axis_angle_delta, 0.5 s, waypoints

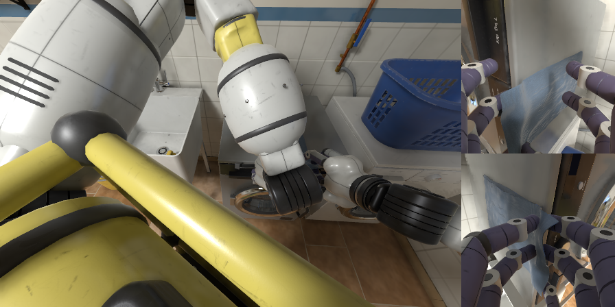R 603 -27 887, 58 50 -64, -49 -42 -77, 1, tips 29 -8 232, 29 18 232, -29 12 235, -29 -14 235. L 540 147 902, 66 39 -64, 56 32 77, 113, tips 29 58 234, 29 -81 241, -29 -57 235, -29 57 235. Camera 134 42 1403, 52 34 -78, 55 -84 0

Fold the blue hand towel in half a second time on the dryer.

right position: 0.0 0.0 0.0; gripper: 0.0; thumb: 0.0 2.0 -1.0; index: 0.0 -2.8 -1.4; middle: 0.0 -3.8 -2.1; ring: 0.0 3.9 -2.1
left position: 0.0 0.0 0.0; rotation: -0.03 -1.00 0.00 0.1; gripper: 9.8; thumb: 0.0 0.0 0.0; index: 0.0 1.6 -0.3; middle: 0.0 0.0 0.0; ring: 0.0 0.0 0.0
